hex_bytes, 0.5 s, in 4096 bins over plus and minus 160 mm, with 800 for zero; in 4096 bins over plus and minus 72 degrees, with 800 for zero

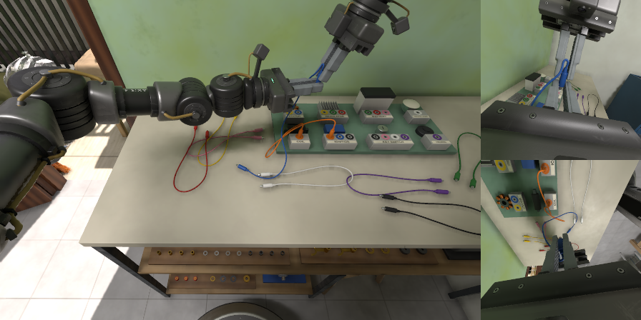R 186 265 474, -34 94 -6, 20 1 -98, 11. L 175 291 472, 98 0 20, 20 0 -98, 11. Base. Camera 535, 0 77 64, 100 0 0

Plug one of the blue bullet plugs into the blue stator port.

800800800800800800FFF7F9804801808800804C6D800800800
